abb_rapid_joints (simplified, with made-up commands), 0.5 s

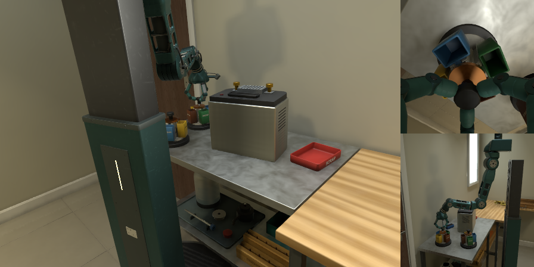R joints -19 8 93 -10 -64 -158, 475 127 130, -2 7 -100, -100 1 2, 26, tips 0 -21 135, 19 11 135, -18 11 135. Torso joints 841. Base. Camera -628 -611 470, 77 52 -36, 53 -84 -9
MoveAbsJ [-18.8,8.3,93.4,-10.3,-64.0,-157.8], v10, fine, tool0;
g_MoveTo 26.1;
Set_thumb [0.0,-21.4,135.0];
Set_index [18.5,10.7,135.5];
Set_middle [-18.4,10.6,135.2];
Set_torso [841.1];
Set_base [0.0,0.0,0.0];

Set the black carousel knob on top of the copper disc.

MoveAbsJ [-18.8,8.5,92.3,-10.4,-63.2,-157.7], v10, fine, tool0;
g_MoveTo 11.3;
Set_thumb [0.0,-17.6,132.7];
Set_index [13.3,8.6,133.1];
Set_middle [-12.7,7.8,132.1];
